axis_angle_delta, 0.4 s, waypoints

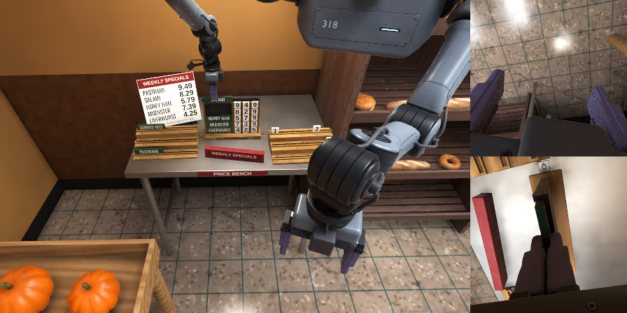R -133 -501 222, 0 0 -100, -94 -34 0, 7. L 568 -3 392, 0 0 -100, 0 -100 0, 94. Base. Camera 852 -40 857, -69 -26 -68, -34 94 -2

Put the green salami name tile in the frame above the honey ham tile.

right position: 0.0 0.0 -0.4; rotation: -0.33 0.90 -0.29 0.1; gripper: 1.9
left position: 0.0 0.0 0.0
base: 0.0 0.0 0.0
